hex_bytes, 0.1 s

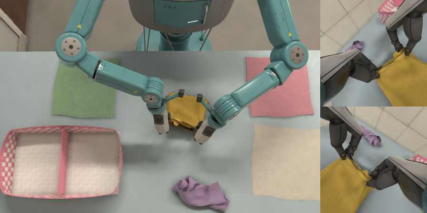R 27 1205 228, 23 95 20, -6 22 -97, 1, tips 16 34 125, 22 51 126, 6 50 126. L 136 1205 199, -12 95 28, 36 -22 91, 0, tips 15 -38 125, 21 -51 126, 3 -46 123. Base. Camera 2042, 0 97 23, 100 0 0

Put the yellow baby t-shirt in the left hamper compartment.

80B7F57E7800800800FFF80080080080080080080080080080880B7DF80A800800FFF800800800800800800800800800800800800
